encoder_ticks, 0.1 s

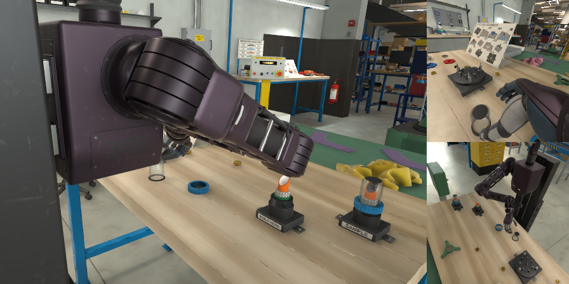R joints 62 6 -91 121 23 -73 108, 315 221 90, -21 54 -82, 94 35 -1, 64, tips 13 1 105, 18 77 105, 3 77 105, -11 77 103, -23 78 91. Torso joints 688. Base. Camera -154 -488 380, 65 70 -29, 74 -67 4
2756,2112,1008,3430,2313,1221,3275,64,13,1,105,18,77,105,3,77,105,-11,77,103,-23,78,91,688,0,0,2048

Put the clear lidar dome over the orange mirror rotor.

2742,2100,998,3412,2294,1228,3275,64,13,1,105,18,77,105,3,77,105,-11,77,103,-23,78,91,688,0,0,2048
